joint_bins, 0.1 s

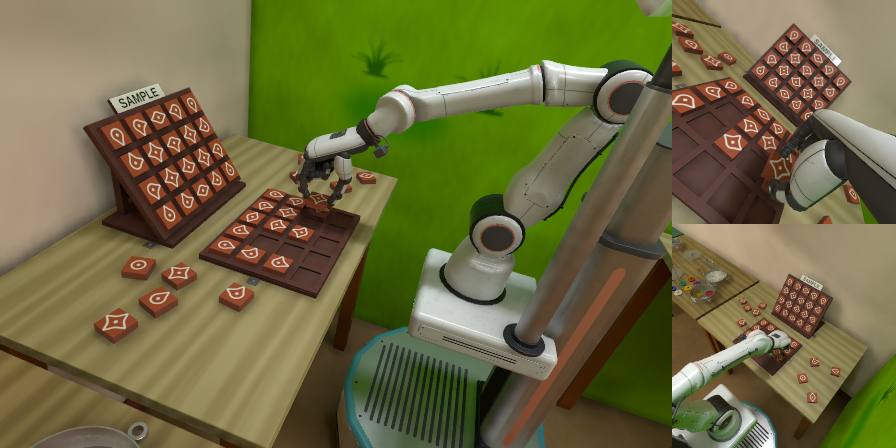R joints -2 -25 138 -7 31 -14, 486 37 78, 7 -5 -100, 99 12 6, 26, tips 21 34 177, 22 99 178, 9 64 90, -15 60 80, -31 59 73. Torso joints 327. Base. Camera 229 924 602, 19 -82 -55, -94 -31 14

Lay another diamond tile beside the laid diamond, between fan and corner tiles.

118 130 130 101 127 165 20 128 128 128 128 128 128 128 128 128 128 128 128 128 128 128 128 128 128 128
